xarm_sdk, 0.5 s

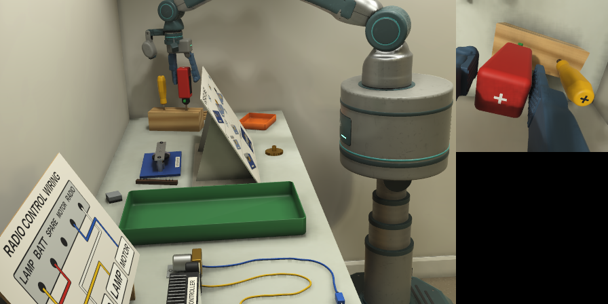R 707 -287 179, -1 0 -100, 97 -23 -1, 62. Base. Camera 548 1839 657, 0 -94 -34, -100 2 -5
arm.set_servo_cartesian([706.9, -286.9, 179.5, -179.5, 0.1, 76.8])
arm.set_gripper_position(586)
base.move(0.0, 0.0, 0.0)

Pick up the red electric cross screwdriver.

arm.set_servo_cartesian([703.3, -285.7, 170.5, -179.6, 0.1, 76.8])
base.move(0.0, -0.1, 0.0)
